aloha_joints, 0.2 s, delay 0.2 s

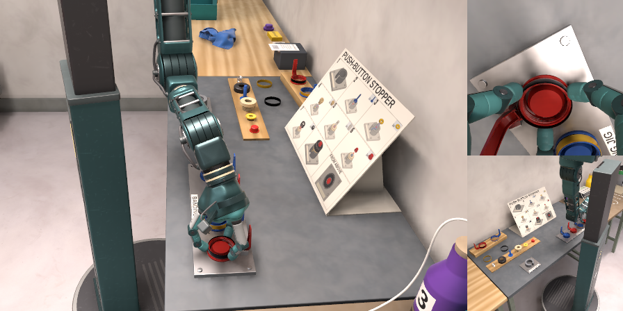R joints 95 8 86 17 -58 154, 70 -415 832, 0 0 -100, -29 96 0, 52, tips 0 -35 152, 30 17 152, -30 17 152. Torso joints 774. Base. Camera -190 -1035 1486, 34 77 -54, 93 -37 5
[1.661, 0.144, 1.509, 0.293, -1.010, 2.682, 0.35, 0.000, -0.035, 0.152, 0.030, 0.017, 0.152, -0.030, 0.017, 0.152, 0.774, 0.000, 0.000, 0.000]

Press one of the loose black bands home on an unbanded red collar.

[1.661, 0.146, 1.489, 0.295, -0.992, 2.675, 0.25, 0.000, -0.005, 0.139, -0.007, -0.004, 0.130, 0.008, -0.004, 0.130, 0.774, 0.000, 0.000, 0.000]
